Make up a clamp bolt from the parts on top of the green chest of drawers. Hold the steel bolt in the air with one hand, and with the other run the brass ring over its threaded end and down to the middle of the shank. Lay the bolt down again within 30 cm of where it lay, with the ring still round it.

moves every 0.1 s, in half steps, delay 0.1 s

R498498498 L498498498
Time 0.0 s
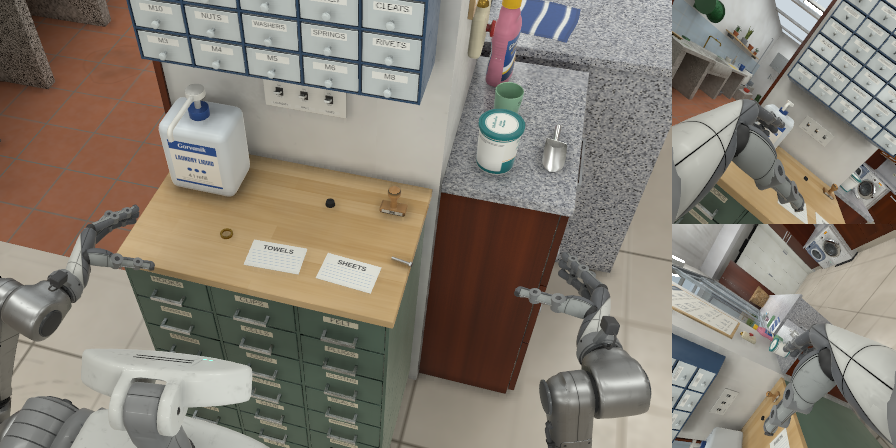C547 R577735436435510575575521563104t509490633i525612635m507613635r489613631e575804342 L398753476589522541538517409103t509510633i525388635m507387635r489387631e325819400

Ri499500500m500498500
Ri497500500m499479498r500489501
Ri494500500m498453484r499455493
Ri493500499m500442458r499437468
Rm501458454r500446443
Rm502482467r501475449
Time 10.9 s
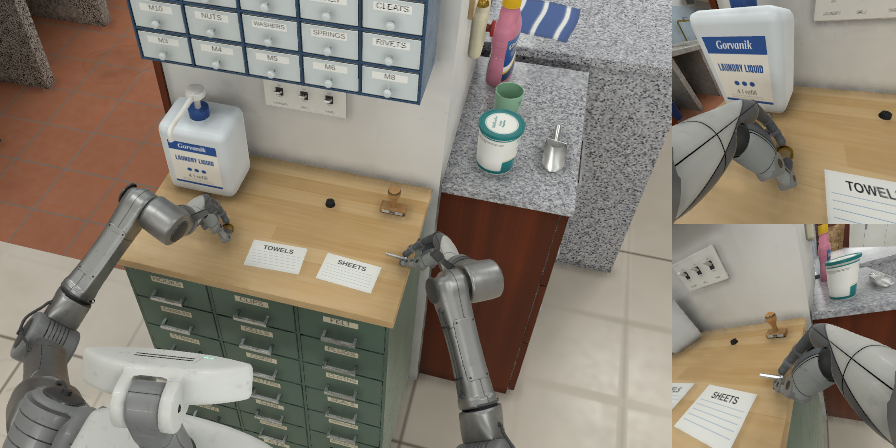C547 R526801504427563525532500595001t517539634i517564635m507548568r488547560e555808386 L428803529552584512526498403012t516469622i518430624m507452568r489454561e347798446

R426450531508484503500 L524466494496492470500e524520498
R414452534508482505500t501509497 L528468494494490466500e530528494
R410454536508482505500t501509497i501490497 L530470492494490464500
R410454536508482505500t501509498 L532472492496490464500
R410456536508482505500 L532474492496490464500
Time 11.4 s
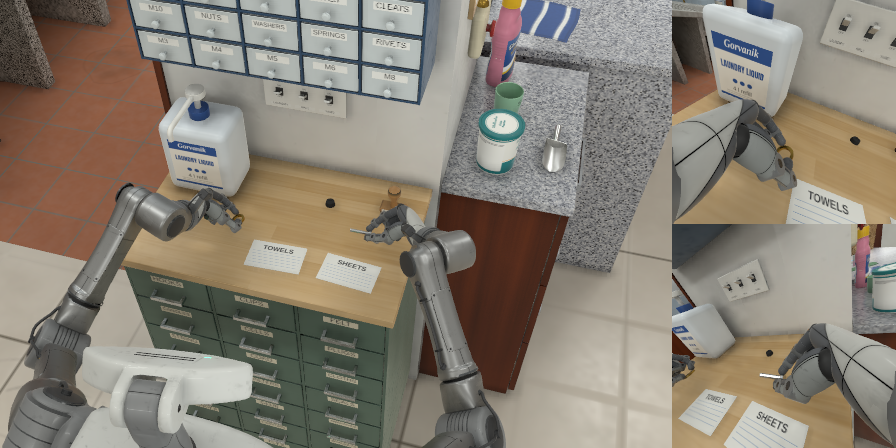C547 R504789513421559517517494598000t517539634i517564635m507548568r488547560e547803400 L436795528574566514531485406012t516469622i518430624m507452568r489454561e353804445

R410456534508482505500 L532472494494490464500
R414456534508482505500 L532472492494490464500e539532487
R424460531508484503500 L534472492495490462500
R438468524508488503500 L533474490495490462500
R459478515506492504500 L534472492496488464500
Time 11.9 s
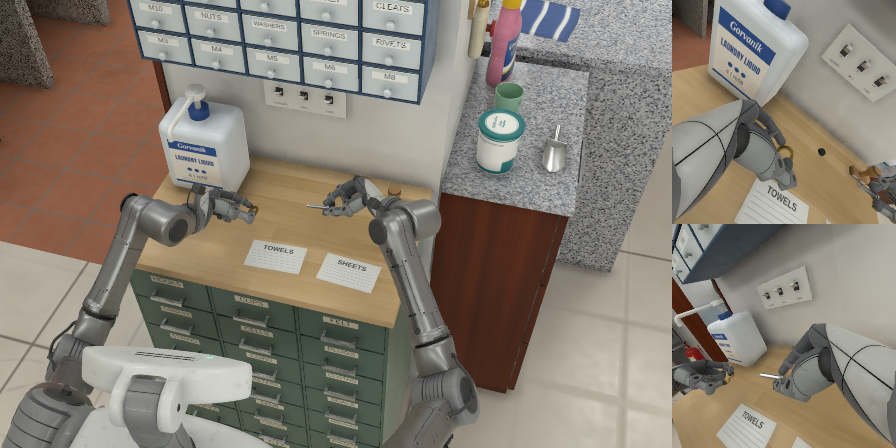C547 R484780521417555509502488599000t517539634i517564635m507548568r488547560e539796412 L444788527589543518532471410012t516469622i518430624m507452568r489454561e360810442

R478486505 L533474490494488464500
R494492500 L538474491494490464500e555530482
R500496498500500500500 L543474491496490464500
L549474491496490464500
L553478490496490468500
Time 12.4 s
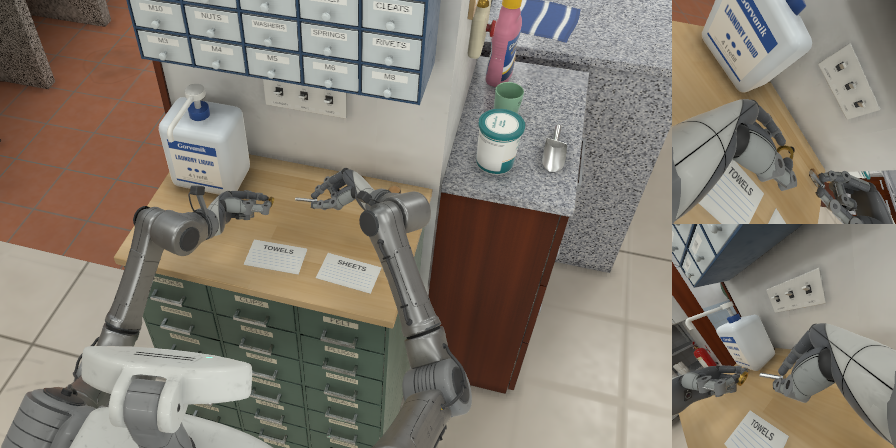C547 R480778523416554507500486599000t517539634i517564635m507548568r488547560e535794415 L454780525596514525528456415012t516469622i518430624m507452568r489454561e372818437

L547482491496492474500
L542486493497494480500
L528492494499496488500
L516496497500498494500e508500501
R498498498 L504498498
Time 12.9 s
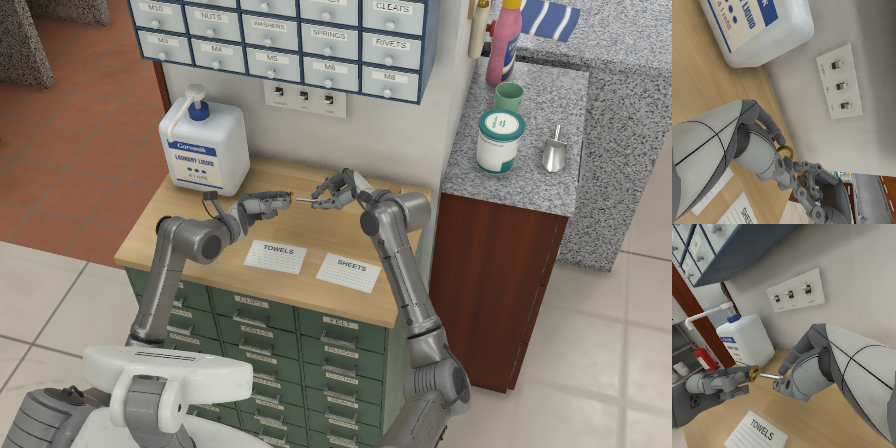C547 R480778523416554507500486599000t517539634i517564635m507548568r488547560e535794415 L464776524595497530524449418012t516469622i518430624m507452568r489454561e384822434

Rt501510497
hold
hold
L502498500500502500500
Rt501509497 L504500500498504500500
L504502500498504500500
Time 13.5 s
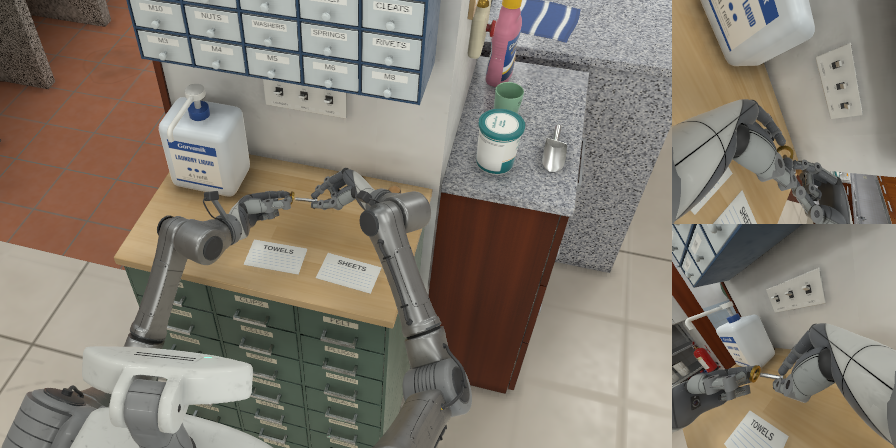C547 R480778523416554507500486599000t517540634i517564635m507548568r488547560e535794415 L465776524595497530524448418012t516469622i518430624m507452568r489454561e384822434

L502500500
L502498500500502500500
L504498498
hold
L504498498
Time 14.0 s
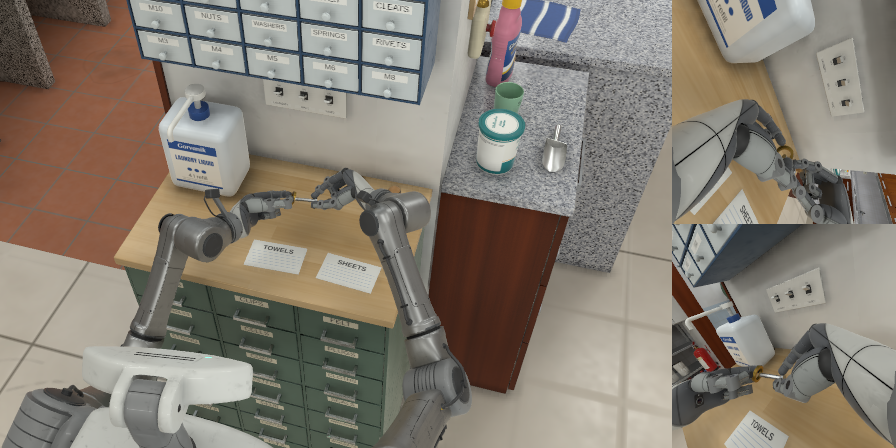C547 R480778523416554507500486599000t517540634i517564635m507548568r488547560e535794415 L466777525596497527522447418012t516469622i518430624m507452568r489454561e383821435

L502500498
L502502498
L502502498500500498500
Rt501509497 L502502498500500496500
Rt501509497 L502502498499502492500
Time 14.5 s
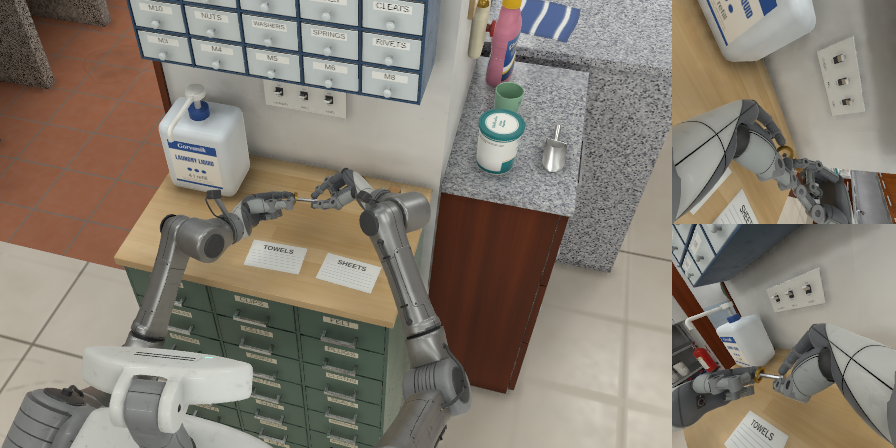C547 R480778523416554507500486599000t517540634i517564635m507548568r488547560e535794415 L467777525596496527521447418012t516469622i518430624m507452568r489454561e384821435

Rt501509497 L502502498499502488500
Rt501509497 L504502498499502482500
Rt501509497 L504500498501502478500e499510486
Rt501509497 L506500498500502476500e485506491
Rt501509497 L504502498498504476500
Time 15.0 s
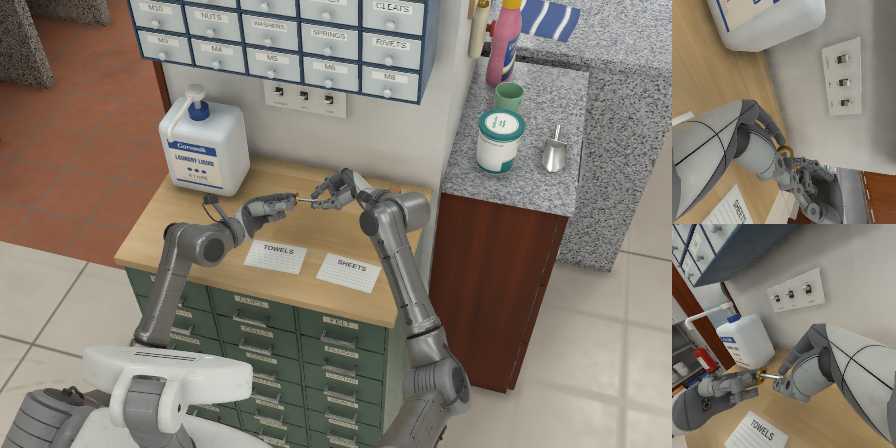C547 R480778523416554507500486599000t517540634i517564635m507548568r488547560e535794415 L467778525595485526513444418012t516469622i518430624m507452568r489454561e384823432

Rt501509497 L504504496498504476500
Rt501509497 L504502498499502480500
Rt500509497 L504500498499502488500
Rt500509497
Rt500509497
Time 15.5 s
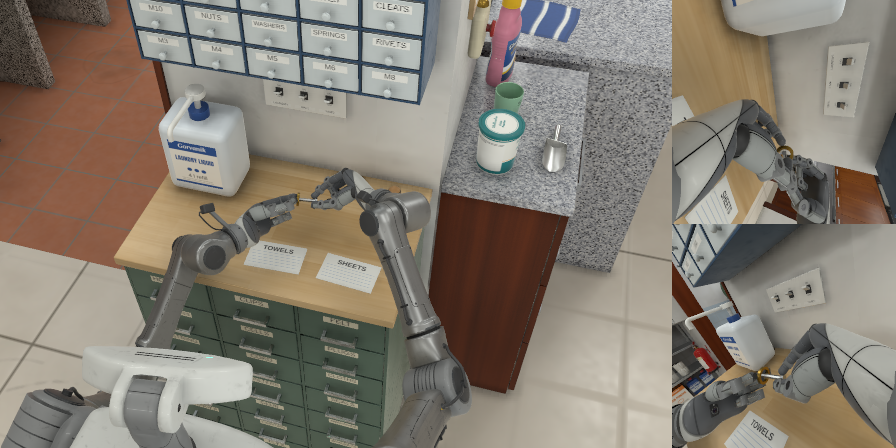C547 R480778523416554507500486599000t517540634i517564635m507548568r488547560e535794415 L468778525592469524501442419012t516469622i518430624m507452568r489454561e384825429

Rt500509497
Rt500509497
Rt500509497 L502498498500498498500e498498504
Rt500509497 L506500498e494498504
Rt500509497 L510500495502498498500e492496507
Rt500509497 L512500495e494494506
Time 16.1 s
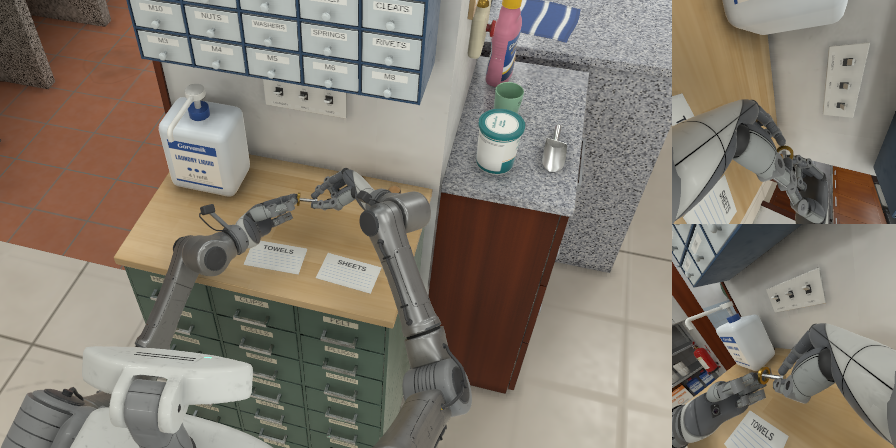C547 R480778523416554507500486599000t517540634i517564635m507548568r488547560e535794415 L469778525591467524501442419012t516469622i518430624m507452568r489454561e383825429

Rt500509497 L512500495500500498500e502496506
Rt500509497 L512500497e506498504
Rt500509497 L510500497
Rt500509497 L506498498t501494498i501507497r500499499
Rt500509497 Lt500498499i500502499r500499500
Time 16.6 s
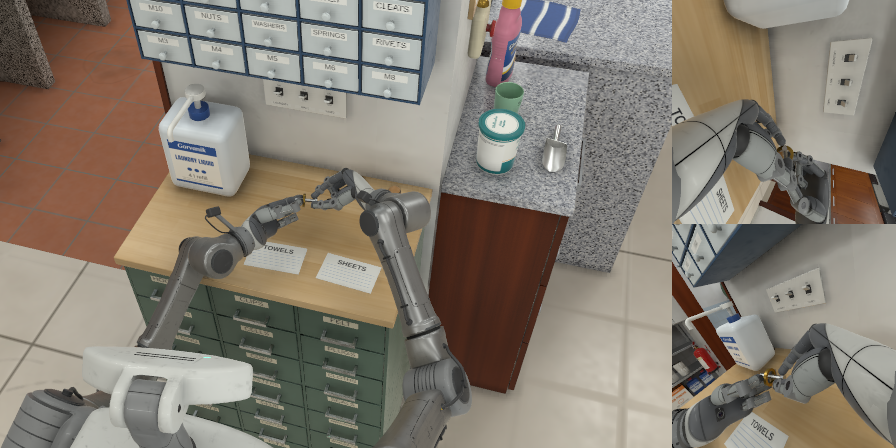C547 R480778523416554507500486599000t517539634i517564635m507548568r488547560e535794415 L472779524591466524500442419012t516469622i518430624m507452568r489454561e383825430

Rt500509497 Lt500501500i500499500r500501500
Rt500509497 Lr500501501
Rt500509497i502489496 Lt500501500i500498500
Rt500509497 Lt499503500i499496500m500501504r500501503
Rt500509497 Lt499504500i499495500m500501507r500501506
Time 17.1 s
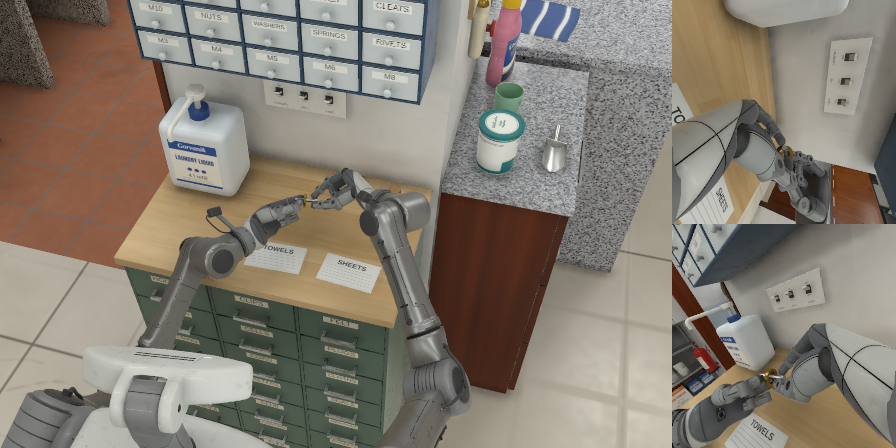C547 R480778523416554507500486599000t517539634i517564635m507548568r488547560e535794415 L472779524591466525500442419014t516470622i518429624m507452568r489455561e383825430

Rt500510497i501490497 Lm500502508r500502507
Rt500510497 Li500499500m500500507r500501506
Rt500510497 Lm500500505r500500504
Rt500509497
Rt500509497 Lm500500502r500500502
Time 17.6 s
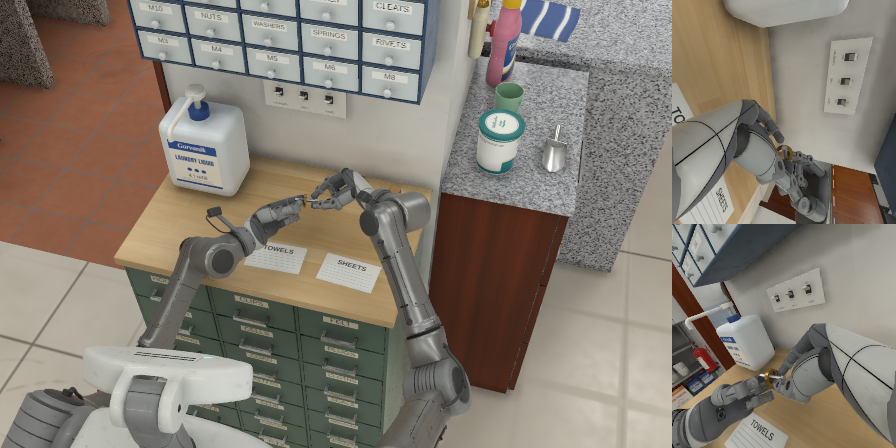C547 R480778523416554507500486599001t517539634i517564635m507548568r488547560e535794415 L472779524591466525500442419018t516474622i517425624m507453578r489457570e383825430

Rt500509497
Rt500509497
Rt500509497
Rt500509497
Rt500509497 L492498499
Rt500509497 L482496499
Rt500509497 L464496498
R500498496t500509497 L452494497500500502500
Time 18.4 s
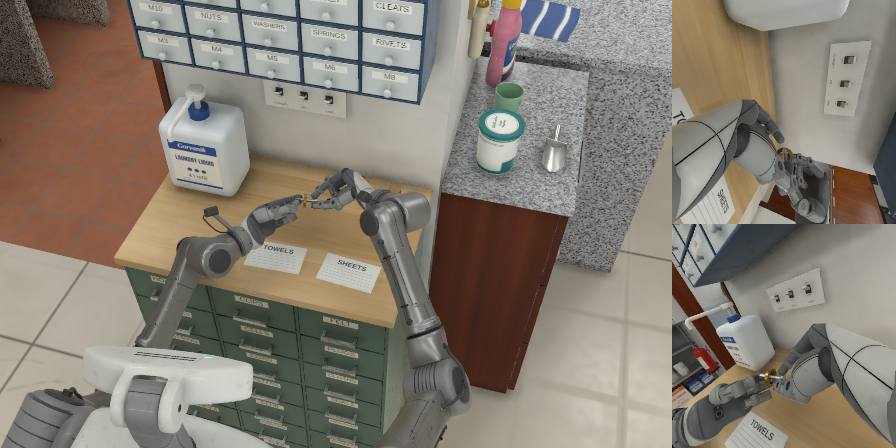C547 R480778523416554507500486599001t517539634i517563635m507548568r488547560e535794415 L470778525591466525500442419018t516474622i517425624m507453580r489457571e382825430

R502504498t500509497 L447490492503502508500
R506514500498504498500t500509497 L449486483505504516500
R510532501494508496500t500509497 L448486475506504524500
R514546501491512493500t500509497 L448482467506506532500
R520560503489516491500t500509498 L447480463508508536500
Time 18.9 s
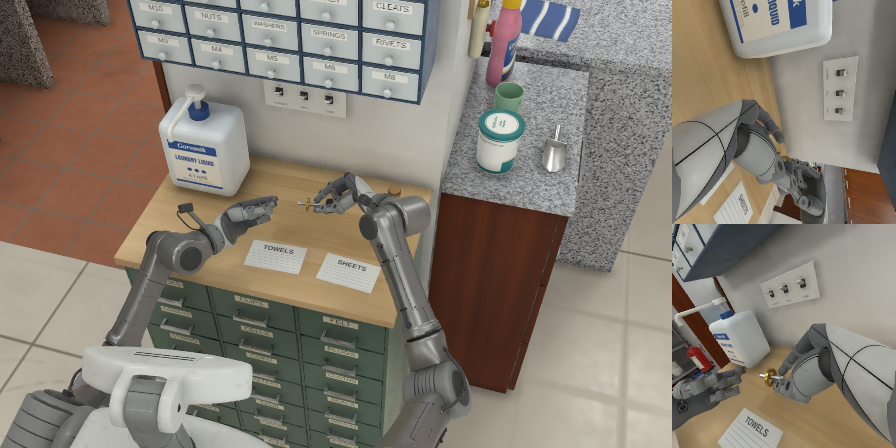C547 R482784524418557509504490599001t517539634i517563635m507548568r488547560e535796414 L455776520596481521508445417018t516474622i517425624m507453580r489457571e365822431

R522568504487518491500t500509498 L447478463509508538500e429462519
R520568505487516491500t500510497 L447480461509508538500
R518562503489514493500t500510497 L449478463509508538500
R514550501494510494500t500510497 L454480467508508534500
R508538499496506496500t500509497 L462482473506506528500
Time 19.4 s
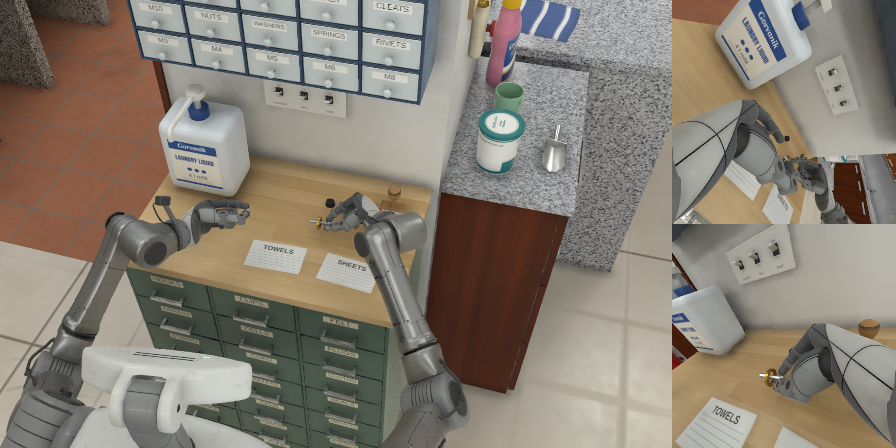C547 R487801526424563514517499599001t517539634i517563635m507548568r488547560e534801411 L441773511598511516519456412018t516474622i517425624m507453580r489457571e346811435

R502526498t500509497 L477488480503504520500
R502520498500502498500t500509497 L487494487503504512500
R502512498t500509497 L495496492
R502506498t500509497
Rt500509497
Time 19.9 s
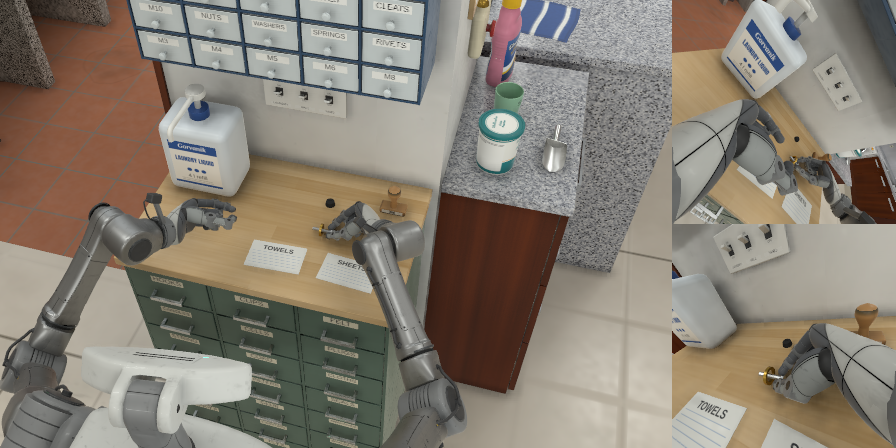C547 R487806526425564514518500598001t517539634i517563635m507548568r488547560e533803410 L437772508597520514521460411018t516474622i517425624m507453580r489457571e341807436

Rt500509497
Rt500509497
Rt500509497
Rt500507498i501492497
Rt500502499i500497499
Rt500499500i500501500
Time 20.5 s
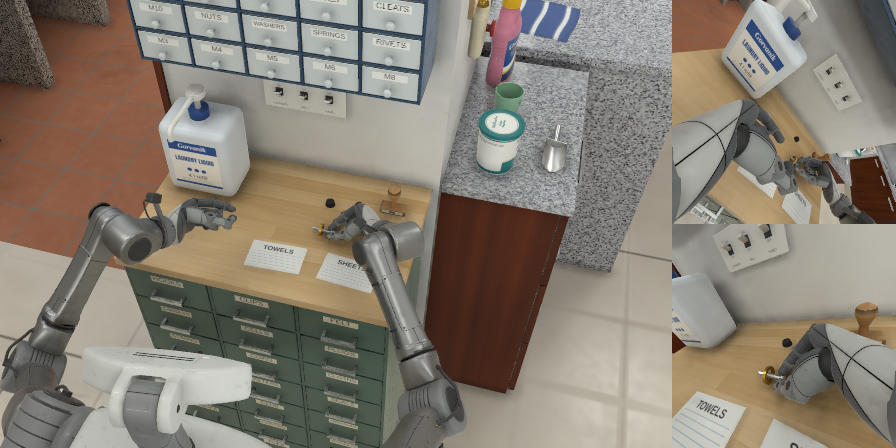C547 R487806526425564514518500598001t517539634i517563635m507548568r488547560e533803410 L437772508597520513521460411018t516474622i517425624m507453580r489457571e341807436

hold
Ri500501500
Rt500499500i500501500
Rt499497500i499503500
Rt499493500i499507500m500499503r500498503
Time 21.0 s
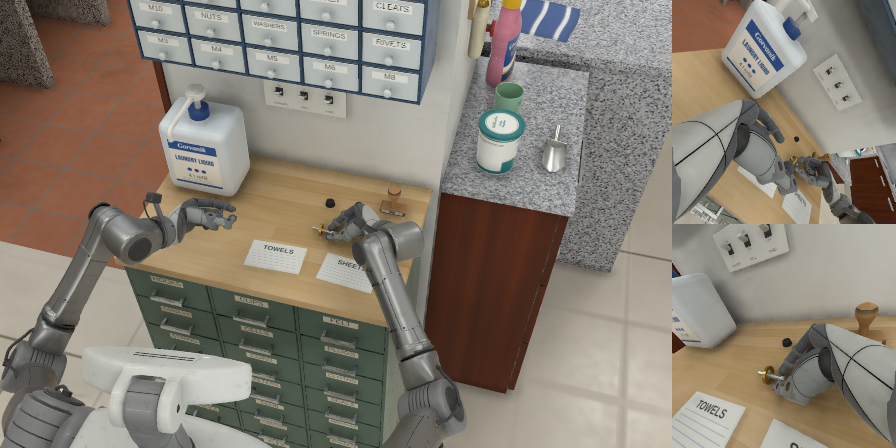C547 R487807526425564514518500598004t516537634i517566635m507548568r488547560e533803410 L437772509597520513521460411018t516474622i517425624m507453580r489457571e341807436

Ri499505500m500500505r500499505
Ri500503500m500497506r501499506
Rt500498500m500499507r501499506
R504494498m500501505r500499505
R506488496m499501504r500498505
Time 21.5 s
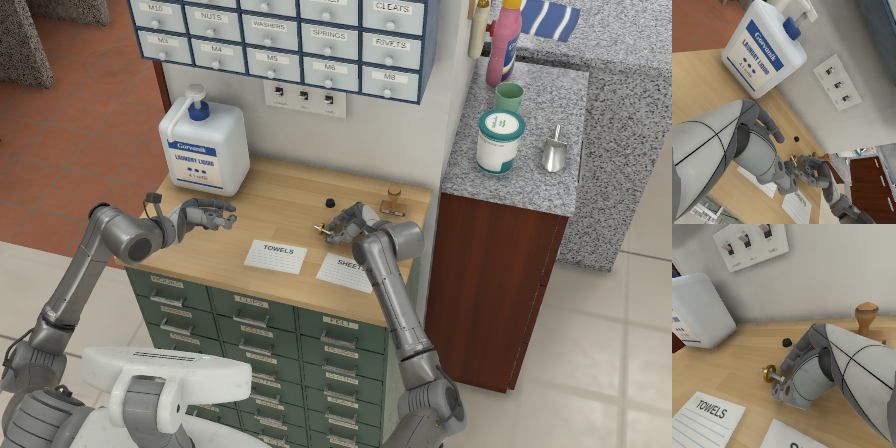C547 R487806526425564514518500598012t515531634i516572635m507546574r489545566e533803410 L437772509597520513521460411018t516474622i517425624m507453580r489457571e341807436

R510478493
R513470491m500500502
R515462483m500500502
R514458473
R513452459
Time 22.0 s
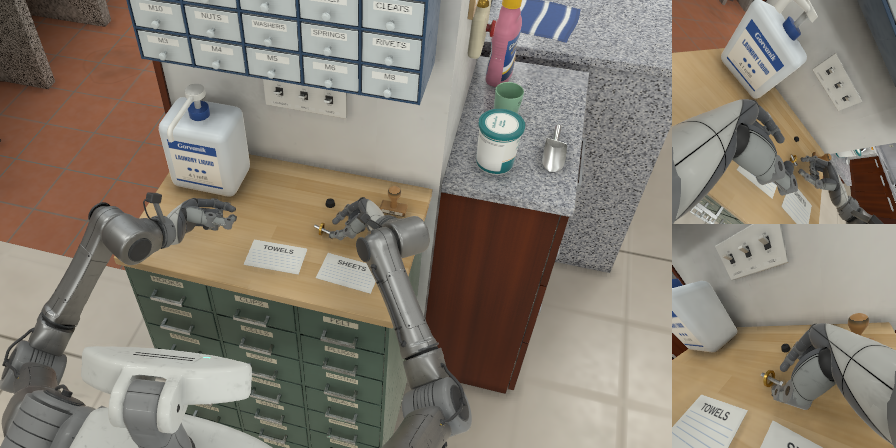C547 R490800524425564515519500598013t515530634i517572635m507547579r489543571e537801409 L437772509597520513521460411018t516474622i517425624m507453580r489457571e341807436

R510448447
R508450445
R509456451
R506468464
R504480476
